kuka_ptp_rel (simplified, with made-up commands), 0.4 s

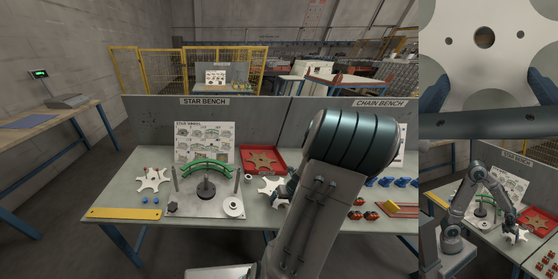R joints 32 18 -9 131 24 24 -56, 386 -241 63, 20 -2 -98, -10 -99 0, 101. Torso joints 519. Base. Camera 12 144 688, 83 -6 -56, -7 -100 0

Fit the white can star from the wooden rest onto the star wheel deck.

PTP_REL {A1 -6.96, A2 -11.90, A3 -3.83, A4 -4.02, A5 -11.62, A6 14.31, A7 14.71}
GRIP(90.0)
